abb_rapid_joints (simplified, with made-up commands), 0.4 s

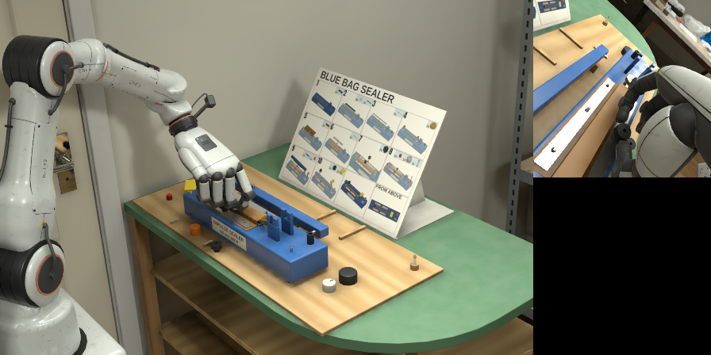R joints -28 16 106 -64 91 97, 549 99 80, 0 -2 -100, 14 -99 2, 12, tips 16 42 154, 34 89 157, 9 63 99, -14 58 89, -31 58 80. Torso joints 457. Base. Camera -321 -1293 960, 52 73 -44, 80 -60 -5
MoveAbsJ [-27.5,15.6,105.6,-64.1,91.4,97.0], v10, fine, tool0;
g_MoveTo 12.3;
Set_thumb [15.9,42.3,154.4];
Set_index [33.9,88.5,156.8];
Set_middle [9.2,63.2,98.5];
Set_ring [-13.8,58.2,88.6];
Set_little [-30.8,58.3,79.6];
Set_torso [457.2];
Set_base [0.0,0.0,0.0];

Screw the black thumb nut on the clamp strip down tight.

g_MoveTo 0.0;
Set_thumb [12.3,55.6,153.3];
Set_index [36.9,76.5,154.5];
Set_middle [9.2,63.2,98.6];
Set_ring [-13.8,58.2,87.9];
Set_little [-30.5,58.3,79.6];
Set_base [-0.1,-0.2,0.0];
